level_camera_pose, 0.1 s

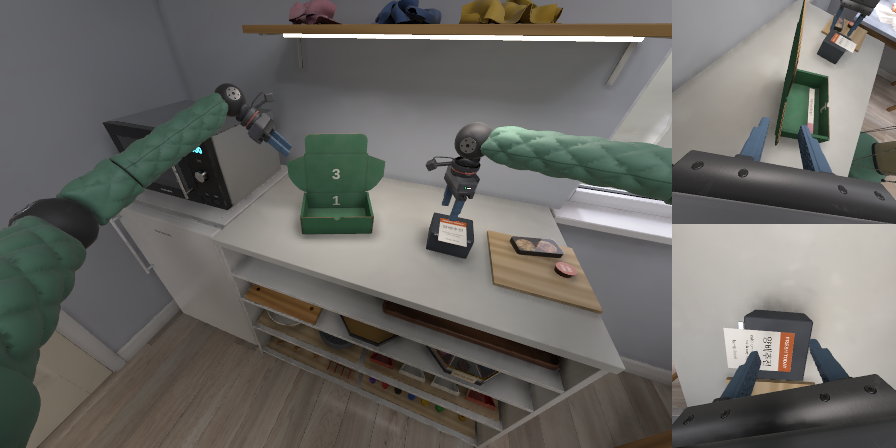R 343 432 614, -1 100 1, 7 -1 100, 67. L -163 317 794, 71 71 0, 0 0 -100, 40. Base. Head 0 38. Camera 556, 0 62 78, 100 0 0
R586608403499600501507499600067 L459579449571571500500500400040 B500500500 E500500

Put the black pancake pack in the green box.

R599608401500600500508500600069 E500501
